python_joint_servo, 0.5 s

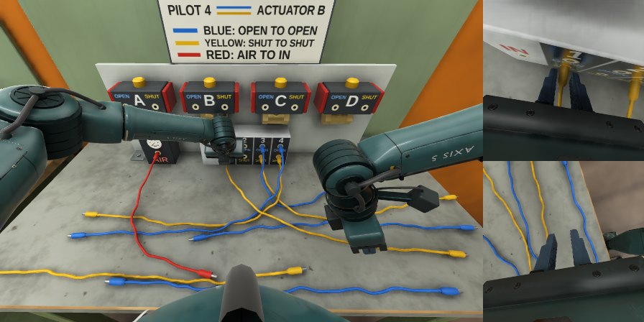R joints 114 39 -120 135 -83 97 7, 292 -238 126, -6 -50 -87, -99 12 0, 23. L joints 94 13 -116 77 -114 56 -103, 614 50 50, 52 1 -86, -1 -100 -2, 21. Torso joints 356. Base. Head 0 42. Camera 113 0 491, 74 0 -67, 0 -100 0
right.servo_j([1.982, 0.680, -2.099, 2.349, -1.456, 1.689, 0.119])
right.gripper.move(0.023)
left.servo_j([1.640, 0.226, -2.025, 1.347, -1.984, 0.976, -1.797])
left.gripper.move(0.021)
torso.move(0.356)
base.move(0.000, 0.000, 0.000)
head.move(0.001, 0.734)

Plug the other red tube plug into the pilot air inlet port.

right.servo_j([1.971, 0.660, -2.094, 2.342, -1.454, 1.684, 0.133])
left.servo_j([1.739, 0.307, -2.040, 1.546, -1.986, 1.076, -1.625])
left.gripper.move(0.023)
torso.move(0.358)
head.move(0.002, 0.733)
